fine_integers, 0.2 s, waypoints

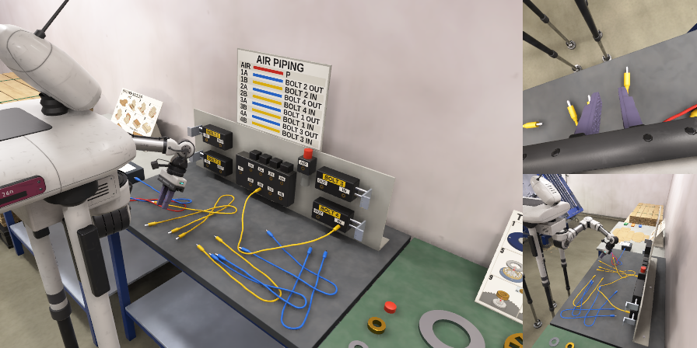R 540 185 950, -49 5 -87, 11 99 -1, 26. Base. Camera -150 -853 1705, 69 57 -46, 65 -76 4
53997,18506,95041,-1521,-26202,-276,2572,0,0,0

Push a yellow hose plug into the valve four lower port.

53181,21256,93401,-2588,-26007,-617,2572,-6,0,2
